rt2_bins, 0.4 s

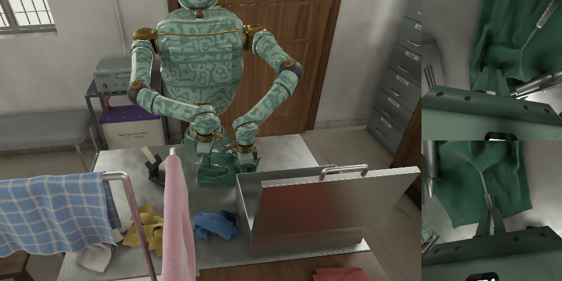R 522 10 31, 0 0 -100, 98 -20 0, 9. L 571 146 13, 1 0 -100, -100 -3 -1, 16. Base. Camera 1381 25 769, -81 0 -59, 3 100 -3

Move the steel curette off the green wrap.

0 126 123 128 128 128 126 255 128 128 128 128 128 128 219 128 128 128
